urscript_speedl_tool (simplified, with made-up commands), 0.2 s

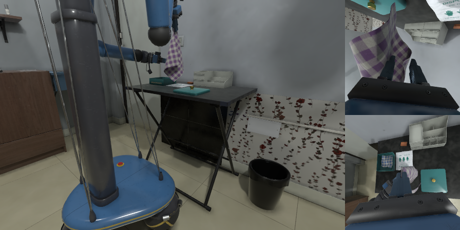R 17 -188 1107, 17 80 58, 85 17 -49, 2. L -7 3 1145, 98 17 6, -6 0 100, 39. Base. Camera 922, 0 31 95, 100 0 0

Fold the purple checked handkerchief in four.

right: speedl(in_tool([0.000, 0.000, 0.000, 0.00, 0.00, 0.00]), a=5)
right: rq_move(241)
left: speedl(in_tool([0.000, 0.000, 0.012, 0.00, 0.00, 0.00]), a=5)
left: rq_move(174)
set_base([0.000, 0.000, 0.00])
